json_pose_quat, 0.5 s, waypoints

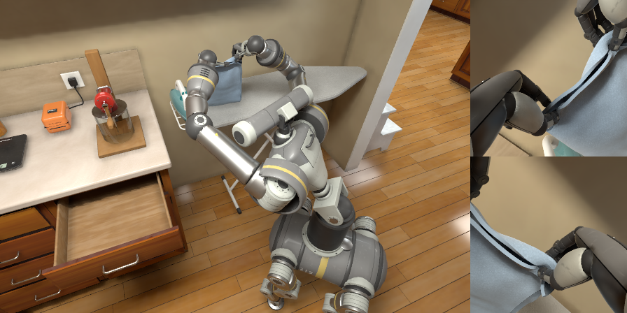R 641 -400 1147, 28 -23 -93, 72 -59 36, 2, tips 14 35 103, 18 50 106, 3 49 105, -10 43 102, -23 45 92. L 727 -294 1147, 24 -38 -89, -46 77 -45, 0, tips 13 -34 102, 14 -49 105, 6 -37 53, -8 -36 47, -18 -35 43. Camera 137 764 1768, 28 -65 -71, -92 -40 0
{"right": {"position": [0.641, -0.400, 1.147], "rotation": [0.167, 0.889, 0.420, 0.077], "gripper": 0.002, "thumb": [0.014, 0.035, 0.103], "index": [0.018, 0.050, 0.106], "middle": [0.003, 0.049, 0.105], "ring": [-0.010, 0.043, 0.102], "little": [-0.023, 0.045, 0.092]}, "left": {"position": [0.727, -0.294, 1.147], "rotation": [0.067, -0.260, 0.937, -0.223], "gripper": 0.000, "thumb": [0.013, -0.034, 0.102], "index": [0.014, -0.049, 0.105], "middle": [0.006, -0.037, 0.053], "ring": [-0.008, -0.036, 0.047], "little": [-0.018, -0.035, 0.043]}}

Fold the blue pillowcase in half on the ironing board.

{"right": {"position": [0.648, -0.399, 1.168], "rotation": [0.191, 0.877, 0.433, 0.090], "gripper": 0.000, "thumb": [0.013, 0.040, 0.102], "index": [0.017, 0.042, 0.104], "middle": [0.004, 0.046, 0.104]}, "left": {"position": [0.731, -0.290, 1.168], "rotation": [0.074, -0.270, 0.928, -0.246], "thumb": [0.015, -0.047, 0.096], "index": [0.017, -0.031, 0.097], "middle": [0.005, -0.037, 0.053], "ring": [-0.009, -0.035, 0.047]}}
